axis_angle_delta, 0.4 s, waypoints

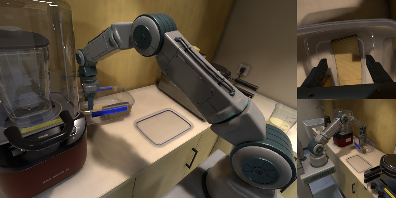R 695 137 53, 1 0 -100, 98 -19 1, 72. Camera 60 392 504, 60 -62 -51, -64 -75 16

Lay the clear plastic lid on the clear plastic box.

position: -1.6 -1.4 8.4; rotation: 0.35 0.17 -0.92 14.5; gripper: 6.5
